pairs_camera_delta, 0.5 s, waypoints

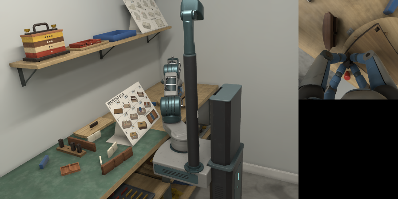R 202 -19 2071, 10 93 36, 52 -35 78, 22, tips 0 -20 157, 20 0 157, 0 20 157, -20 0 157. Base. Camera 817, -9 -93 -35

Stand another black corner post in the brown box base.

position x=-10 y=-30 z=-25 rotation rx=+0.3 ry=+0.3 rz=+0.6 grip=+6 thumb thumb_x=+0 thumb_y=-3 thumb_z=+0 index index_x=+3 index_y=+0 index_z=+0 middle middle_x=+0 middle_y=+3 middle_z=+0 ring ring_x=-3 ring_y=+0 ring_z=+0
